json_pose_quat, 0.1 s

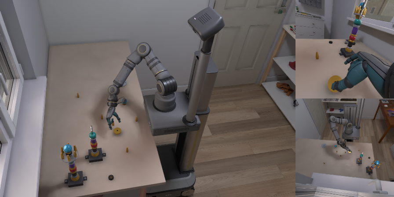R 383 47 87, -32 38 -87, 76 65 1, 44, tips 13 1 105, 12 78 106, 5 36 63. Base. Camera 467 1190 1453, -17 -69 -70, -98 19 5
{"arm": {"position": [0.383, 0.047, 0.087], "rotation": [0.234, -0.405, -0.877, -0.111], "gripper": 0.044, "thumb": [0.013, 0.001, 0.105], "index": [0.012, 0.078, 0.106], "middle": [0.005, 0.036, 0.063]}, "base": [0.000, 0.000, 0.000]}

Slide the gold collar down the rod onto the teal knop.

{"arm": {"position": [0.365, 0.036, 0.059], "rotation": [0.239, -0.391, -0.883, -0.105], "thumb": [0.013, 0.000, 0.104], "index": [0.013, 0.078, 0.106], "middle": [0.005, 0.036, 0.062]}}
